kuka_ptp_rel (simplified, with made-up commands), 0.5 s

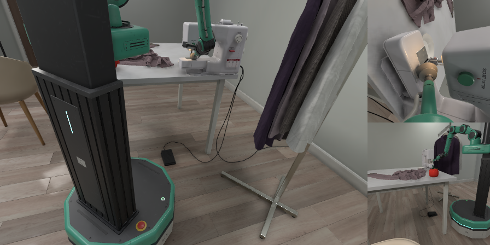R joints 22 58 11 92 -73 -56 116, 643 -8 834, 68 57 -46, 41 22 89, 40. Torso joints 695. Camera -415 -547 1119, 74 40 -54, 51 -86 7

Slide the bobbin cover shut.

PTP_REL {A1 -0.94, A2 0.63, A3 0.01, A4 -0.69, A5 1.01, A6 0.47, A7 -0.12}
